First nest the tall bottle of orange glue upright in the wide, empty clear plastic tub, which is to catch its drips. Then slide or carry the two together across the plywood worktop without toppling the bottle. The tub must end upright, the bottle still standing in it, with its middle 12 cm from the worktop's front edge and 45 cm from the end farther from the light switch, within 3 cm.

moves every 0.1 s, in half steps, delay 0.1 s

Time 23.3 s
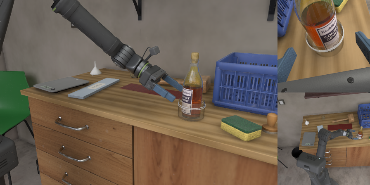C517 R529558435580550465460500408109

R462456515
R473466513
R483478507
hold
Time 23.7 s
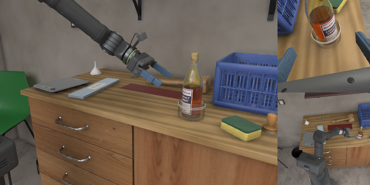C517 R520548439580550465460500408109

hold
hold
hold
hold
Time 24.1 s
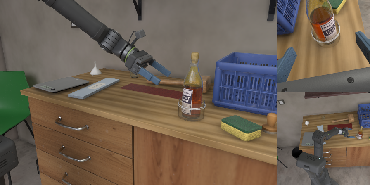C517 R519547440580550465460500408109

hold
hold
hold
hold
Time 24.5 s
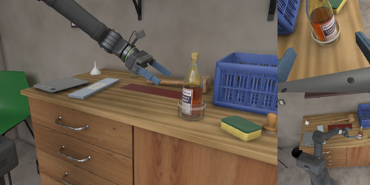C517 R519547440580550465460500408109

hold
hold
hold
hold
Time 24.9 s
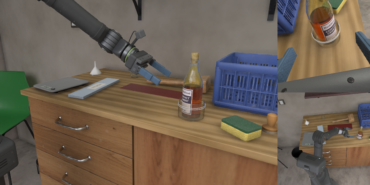C517 R519547440580550465460500408109

done
